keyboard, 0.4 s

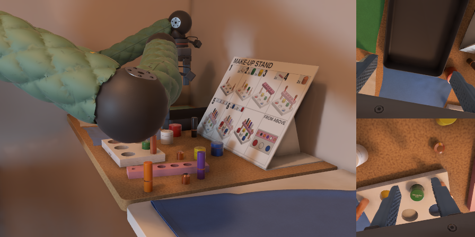R -47 256 1097, 0 100 0, 39 0 -92, 47. L 6 180 1470, 0 100 0, 39 0 -92, 110. Base. Camera 354, 0 22 98, 100 0 0

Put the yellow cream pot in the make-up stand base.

R> d65 f2 s14 z4
